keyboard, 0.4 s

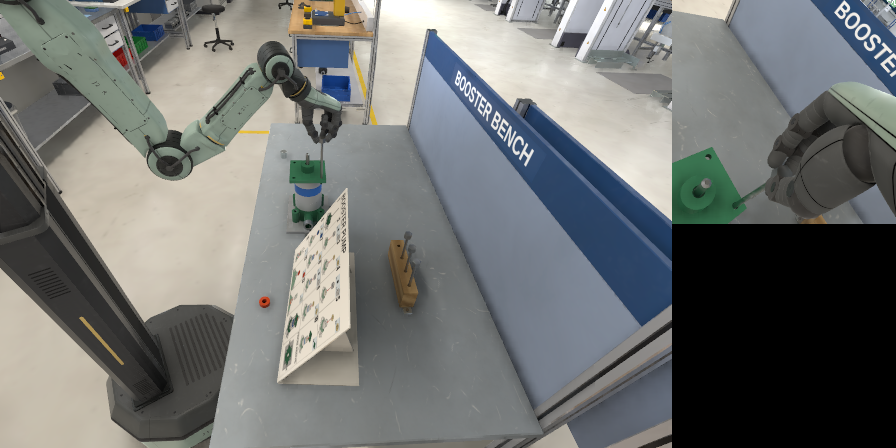R -23 469 873, 4 100 3, 83 -5 55, 9, tips 20 42 148, 30 68 149, 8 73 150, -14 51 67. Base. Camera 808, 3 68 73, 100 -4 0

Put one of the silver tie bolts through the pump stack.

> f52 x9
